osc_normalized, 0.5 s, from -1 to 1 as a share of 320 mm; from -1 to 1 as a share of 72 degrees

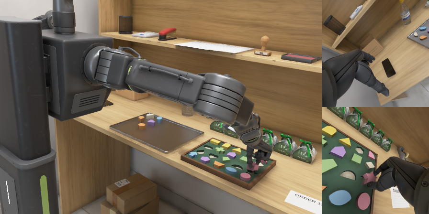R 442 -487 51, -1 0 -100, 95 -30 -1, 9, tips 12 24 105, 13 53 106, 6 37 55, -8 35 49, -18 34 45. L 361 413 282, 0 0 -100, -100 0 0, 81, tips 13 10 103, 18 -89 104, 3 -90 105, -11 -90 102, -24 -88 86. Base. Camera -454 -818 552, 72 61 -33, 66 -75 5

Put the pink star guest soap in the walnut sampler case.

[-0.001, -0.002, -0.045, 0.011, -0.018, 0.000, 1.00, 0.000, 0.000, 0.000, 0.000, 0.000, 0.000, 0.000, 0.000, 0.000, 0.000, 0.000, 0.000, 0.000, 0.000, 0.000, 0.000, 0.000, 0.000, 0.000, 0.000, 0.000, -1.00, 0.000, 0.000, 0.000, 0.000, 0.000, 0.000, 0.000, 0.000, 0.000, 0.000, 0.000, 0.000, 0.000, 0.000, 0.000, 0.000, 0.000, 0.000]
